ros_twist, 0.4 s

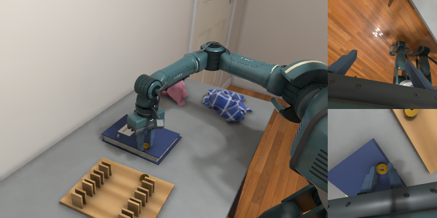R 493 -258 48, 0 0 -100, 81 59 0, 25. L 273 390 295, 0 0 -100, 0 -100 0, 110. Base. Camera 531 490 645, -10 -85 -52, -99 8 7

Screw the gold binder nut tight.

right_twist: {linear: {x: -0.002, y: -0.001, z: 0.000}, angular: {x: 0.01, y: 0.01, z: -2.23}}
right_gripper: {position: 0.021}
left_twist: {linear: {x: 0.000, y: 0.000, z: 0.000}, angular: {x: 0.00, y: 0.00, z: 0.00}}
left_gripper: {position: 0.110}
cmd_vel: {linear: {x: 0.000, y: 0.000}, angular: {z: 0.000}}
